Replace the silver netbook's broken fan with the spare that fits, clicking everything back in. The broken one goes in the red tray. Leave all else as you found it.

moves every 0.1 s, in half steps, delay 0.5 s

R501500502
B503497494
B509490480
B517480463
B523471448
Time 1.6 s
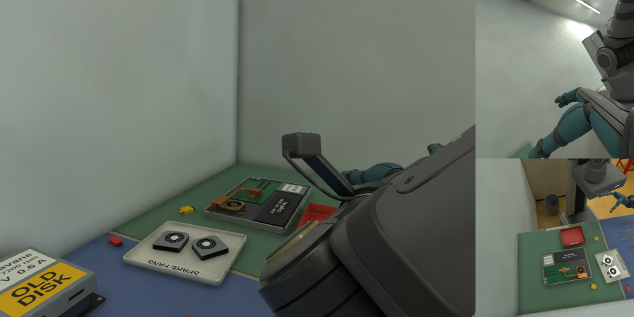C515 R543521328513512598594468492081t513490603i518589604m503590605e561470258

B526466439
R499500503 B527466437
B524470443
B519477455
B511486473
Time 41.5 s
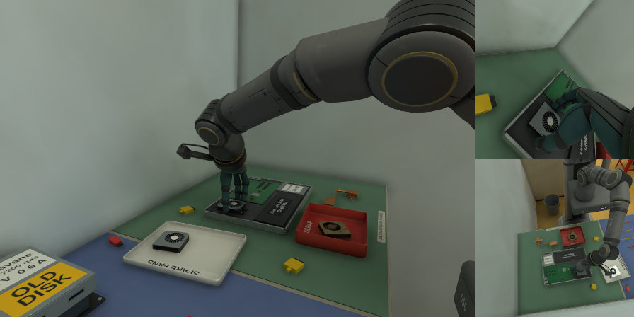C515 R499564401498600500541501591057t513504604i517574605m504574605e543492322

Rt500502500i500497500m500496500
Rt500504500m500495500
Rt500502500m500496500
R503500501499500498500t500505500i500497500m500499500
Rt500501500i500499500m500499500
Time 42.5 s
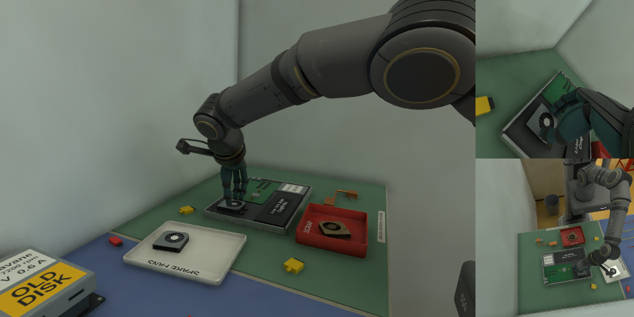C515 R499562401499600500542501591030t513518604i517560605m504561605e544492322

R500516500
R500524500
R500530500
R500536500499500498500
R500536500t500502500i500500501
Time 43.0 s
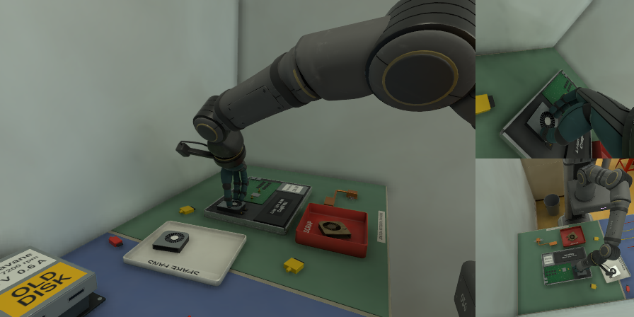C515 R500563401500600500542500591029t513519604i517560605m504560605e544492322

Rt500507499i500497500m500499500
Rt501511498i500494499m500497499
Rm500497500
Rt501510499i500495499m500498500
R500532500t501509499
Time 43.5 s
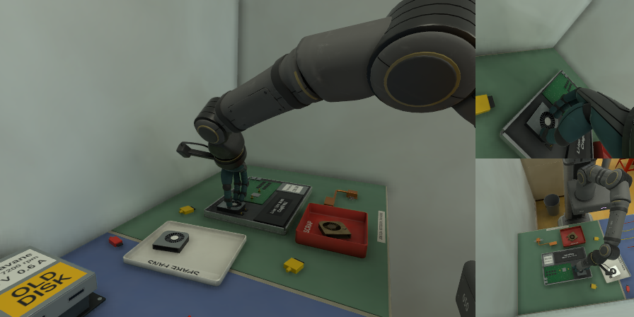C515 R500563401499600501541500591029t513518604i517560605m504560605e543492322

R500516500t501508499
R502498499i500495500
R504480500502500499500t501507499m500501500
R513460501506500504500i500496500
R543444511521502515500t499494502i500503501m500503501
R573442521535502525500
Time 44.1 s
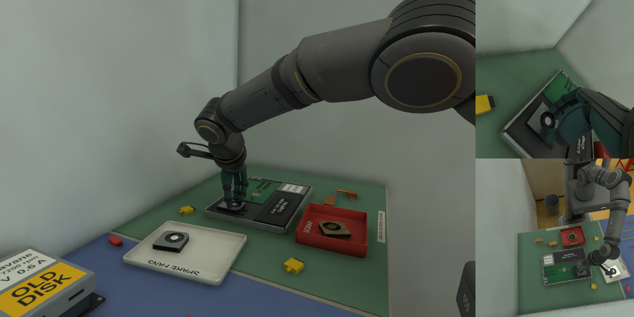C515 R500563401498600501541500591027t513519604i517560605m504557604e543493322

R567460519530500523500t499494501
R538480509518500512500
R510496505506500504500
hold
hold
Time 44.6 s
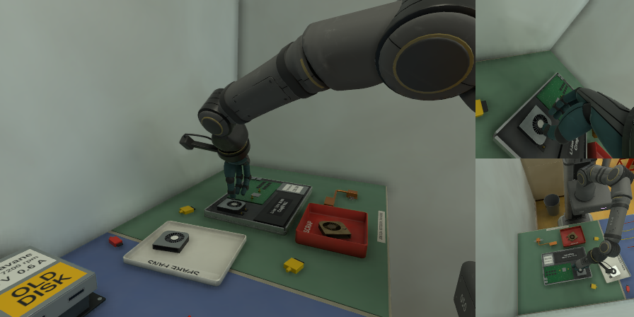C515 R502558402496600505542497591021t513524603i517557605m504558605e546488319

R517496506505500502500
R538490511509500507500
R568482521517500511500
R592476529525500514500
R614474535530502516500
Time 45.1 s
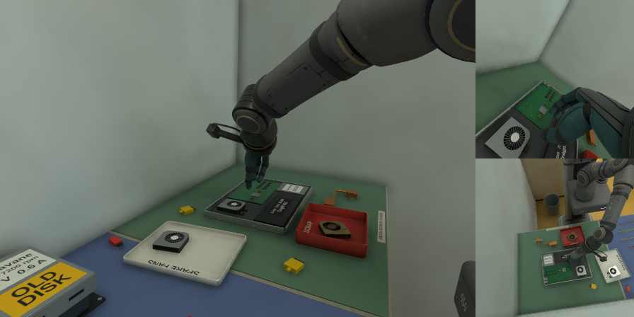C515 R510552404486597519543489590029t512518604i517560606m504560605e550481311

R629474540529502514500
R635482544524502506500
R636494548513502495500
R635512549492502486500
R631530550473502480500
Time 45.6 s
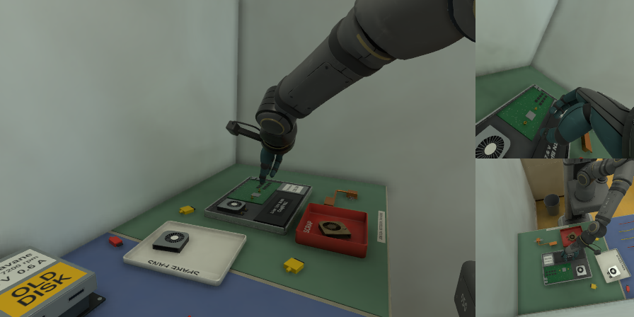C515 R520550408481594528543483588029t512518604i517560606m504560605e552478307

R624542549455502479500
R613544549449500479500
R591536542455498483500
R572530532463498488500
R546526519476500492500
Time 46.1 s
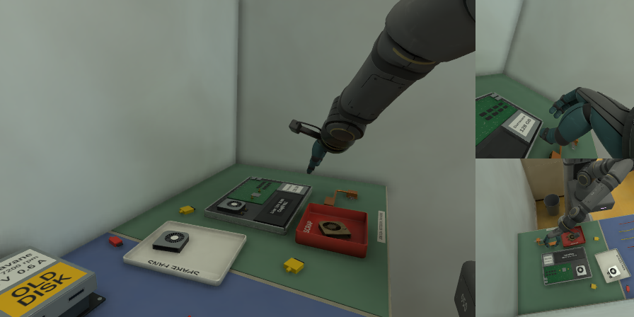C515 R549547418479589540545472585029t512518604i517560606m504560605e554477307

R525524510
R510518505495500498500
R503512501
hold
hold
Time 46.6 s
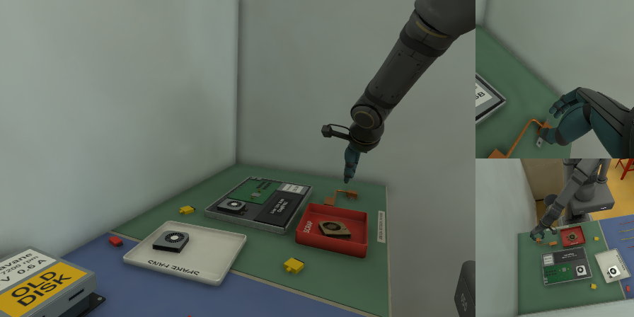C515 R572556426492599509542495591029t512518604i517560606m504560605e573466333

hold
hold
hold
hold
hold
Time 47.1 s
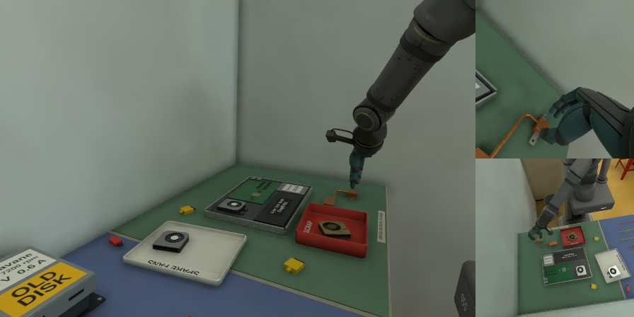C515 R576560427494600503542500591029t512518604i517560606m504560605e574468337

hold
hold
hold
R498502501
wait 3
R500512500500496500500
R500526500500492500500
R500534500
R500532500
R500520500500498500500
R500510500
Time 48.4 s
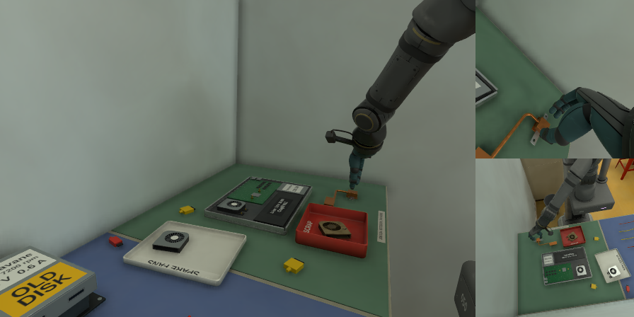C515 R576560427494600503542500591029t512518604i517560606m504560605e574468337

hold
Rt500503500i500496500m500497500
Rt500505500i500494500m500495500
Ri500494500m500495500
Rt500505500i500493500m500495500
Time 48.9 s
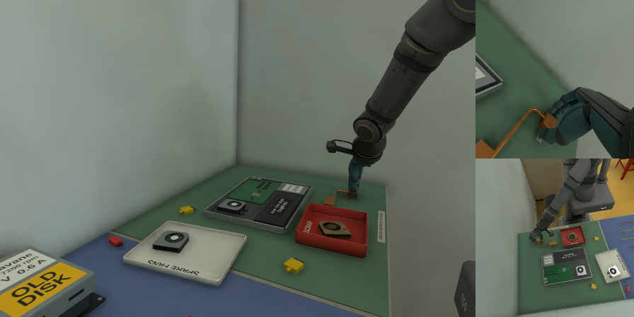C515 R576566427494600503539500592029t512518604i517560606m504560605e572470340

Rt500505500i500498499m500495500
Rt500505500m500500499
Rt500503499i500494498m500498499
Rt501510497i500489498m500496498
Rt502516495i500485496m500493498
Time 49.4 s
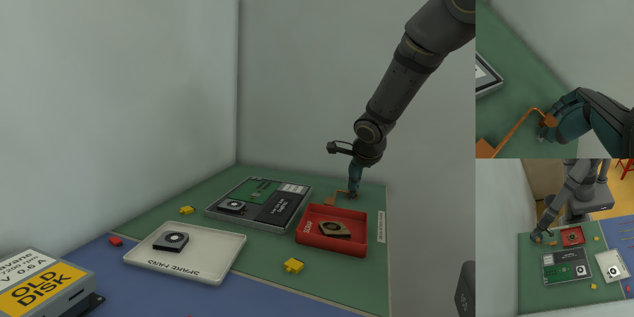C515 R576566427494600503538500592024t513520605i517556606m504557605e573470340

Rt502517494
Rm500494498
hold
hold
R496484500
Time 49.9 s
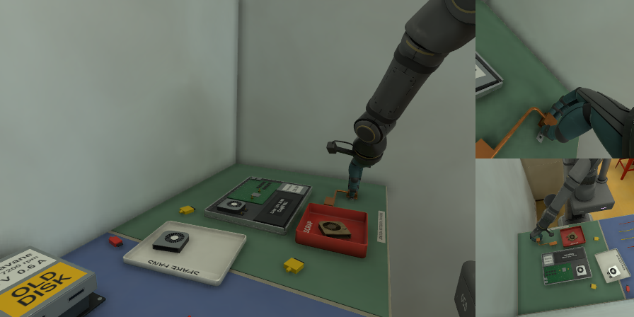C515 R576566427494600503538500592018t513523605i518554606m504555605e573470340

R489466498
R464448497
R436440495499502498500
R400442491
R377448487499502496500
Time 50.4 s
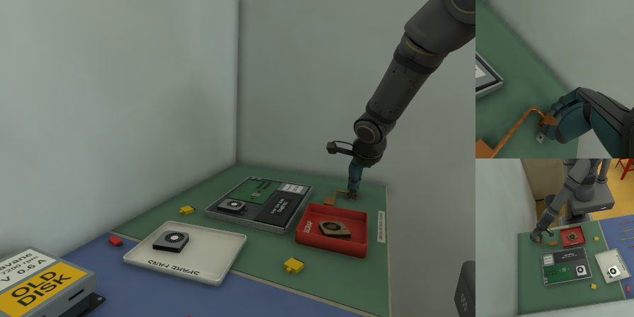C515 R576566427494600503538500592017t513524604i518553606m504554605e572470340

R363464484499502496500
R359478484499504496500
R356492483
R356502483499506498500
R363510484499506498500
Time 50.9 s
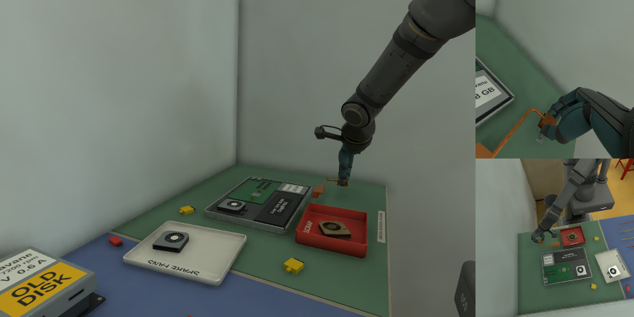C515 R568558426495600502539500592017t513523604i519552606m504553605e572468335

R372514485497508499500
R395518489497506499500
R421520490
R454520496500502500500
R478518498
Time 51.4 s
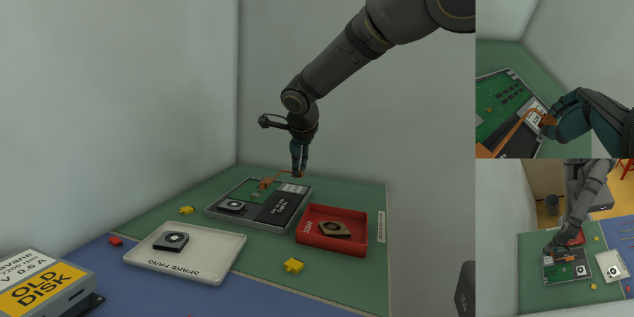C515 R535552422498600502542499591017t513523604i519552606m504553605e561474332

R494514500
R498508501
hold
hold
hold
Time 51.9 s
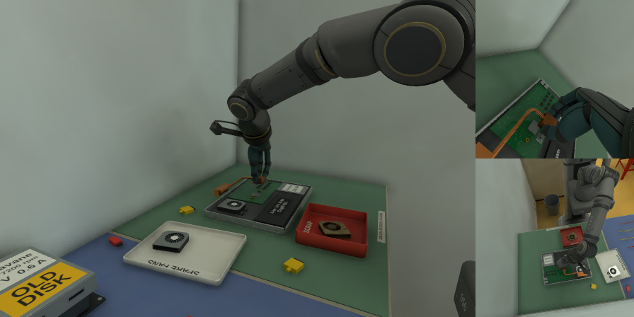C515 R514555420499600501545500589017t513523604i519552606m504553605e551487335

hold
hold
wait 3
R504504500501502504500
R507508502505504507500
R505512502
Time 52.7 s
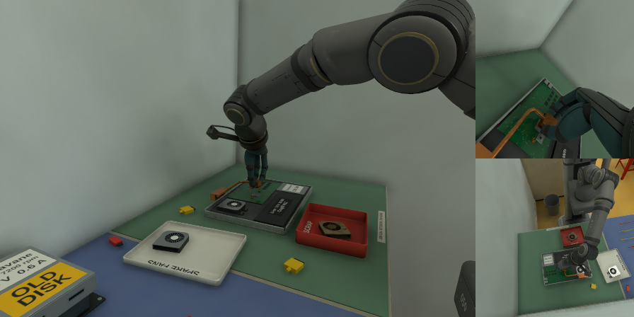C515 R512558420499600501546500589017t513523604i519552606m504553605e550488336

R503514501
R500514500
R500512500
R500508500501494502500
R502504499501492502500
R501504497501492504500
R502506499501496504500
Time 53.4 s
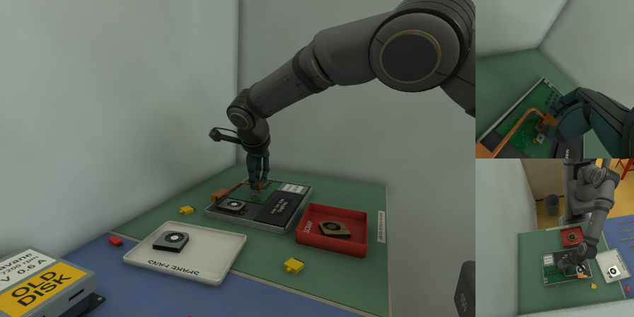C515 R513560420496600503547499588017t513523604i519552606m504553605e550488335

R500506500501498504500
R501506502501500504500
hold
Rt503517495i498486495
R502500499
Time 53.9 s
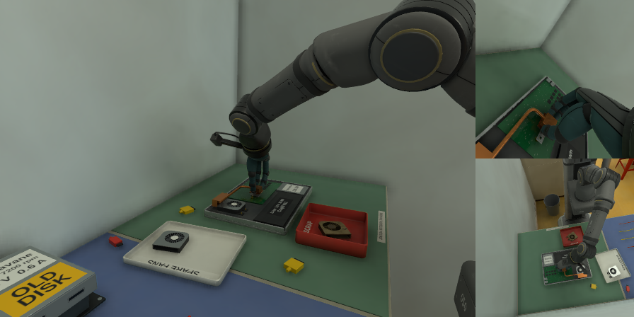C515 R513562420495600503544499590017t513523604i519552606m504553605e550488334

hold
hold
R500504500
R500510500
R500516500i500488496m500496499
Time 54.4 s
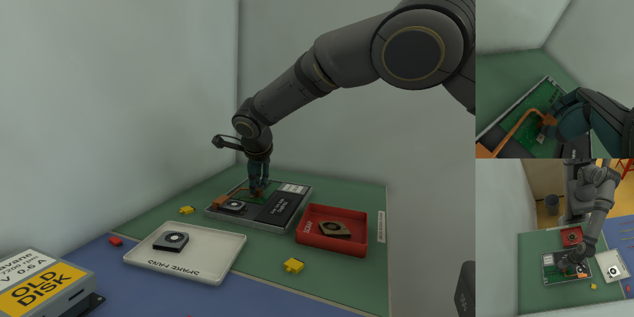C515 R513563420493600504543499590017t513523604i518552606m504553605e550487334

R500522500
R500528500
R500534500t501518494i500487495m500495498
R500536500
hold
hold
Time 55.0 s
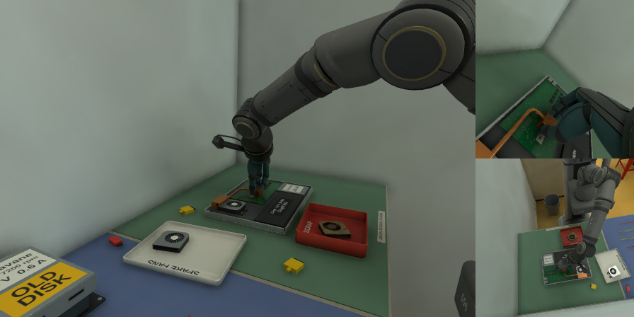C515 R513563420493600505543499590017t513523604i517552606m504553605e550487334

R500516500
R500502500t501514497i500491497m500497499
R499498498t500505499i500497499m500499500
R499498496t500499500i500501500m500501500
R499498496t500499500i500501500m500501500
R499496496t500498500i500501500m500501500
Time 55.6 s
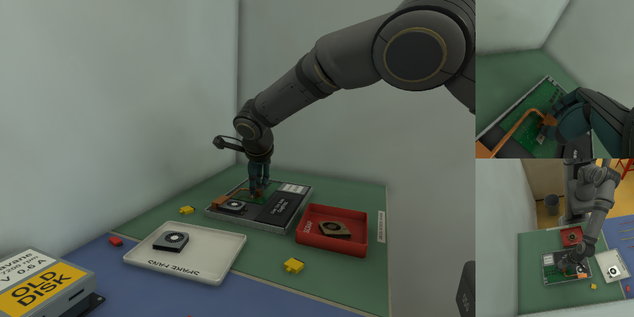C515 R513564420492600505543499590017t513522604i517552605m503552604e550488334

R499482498t500497500i500501500m500502500
R501466497503500501500
R506448493512500508500t500492500i499509499m500508499
R512440487524500517500t500488500i500515499m500514500
R517438478533502526500
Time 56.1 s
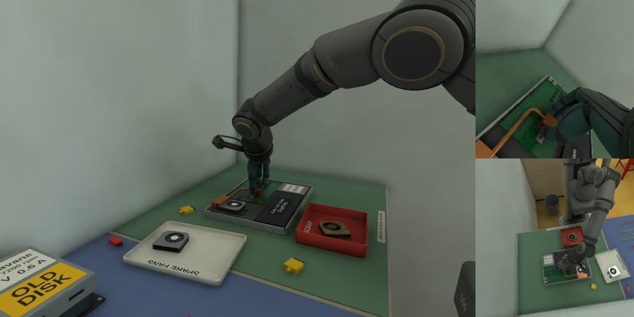C515 R513563420493600504543499590020t513522604i518554606m503554605e550487334

R520442475539502530500t500494500
R522448472543502533500i500503500
R522452474542500531500
R519458478536500527500m500501500
R515464483529500521500
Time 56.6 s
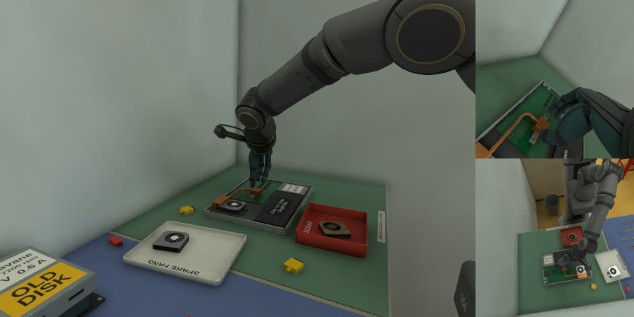C515 R514556419489599511544495590036t513514604i517563605m503563605e552482329

R508474488521502515500
R504484494514502509500
R503492497508500505500
R502496499503500503500
hold
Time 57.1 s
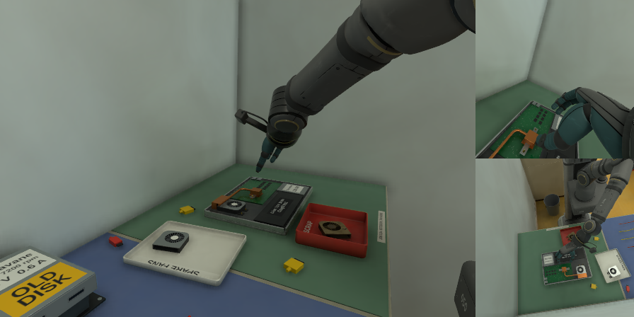C515 R517545414469588537547480586050t513508604i517571605m503570605e553477308

hold
hold
hold
hold
hold
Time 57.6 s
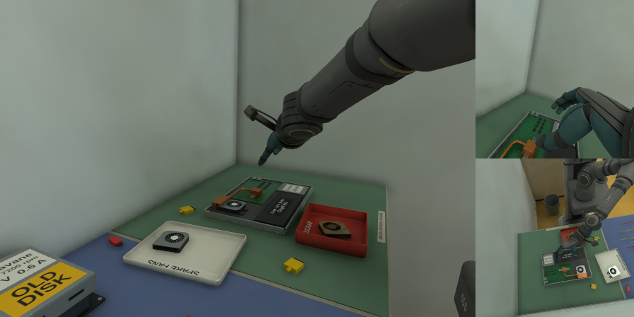C515 R519540412461578548549473583050t513508604i517571605m503570605e551482299

hold
hold
hold
hold
hold
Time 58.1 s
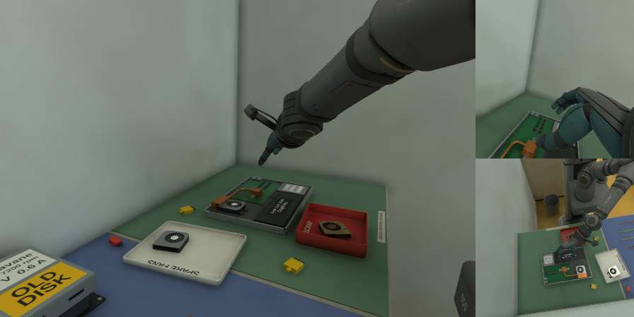C515 R519540412461578548549474583050t513508604i517571605m503570605e551482299

hold
hold
hold
hold
hold
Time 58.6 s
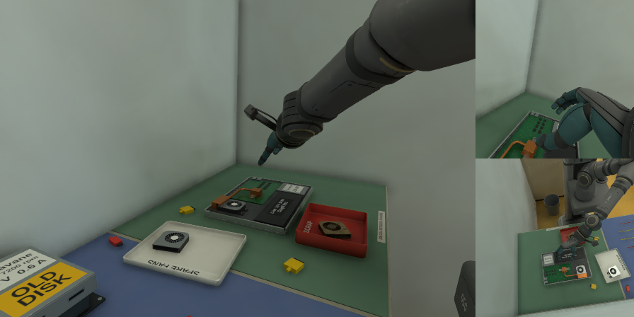C515 R519540412461578548549474583050t513508604i517571605m503570605e551482299

done
